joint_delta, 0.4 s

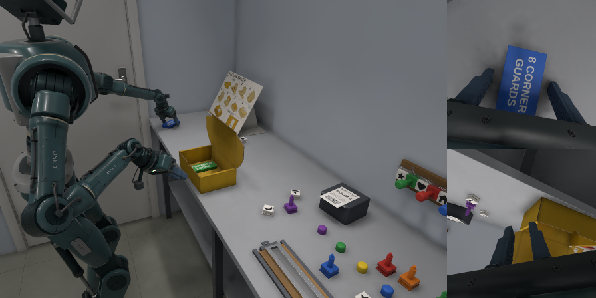R joints -19 43 -22 138 -4 -61 13, 370 -217 897, 75 7 -66, -43 81 -40, 24. L joints 44 45 -49 40 49 -46 -144, 562 572 777, 36 29 -89, 63 -78 0, 84. Torso joints 457. Base. Camera 108 -1113 1456, 38 81 -44, 90 -43 0

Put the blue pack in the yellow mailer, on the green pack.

L502498499498496497506494 B500500500
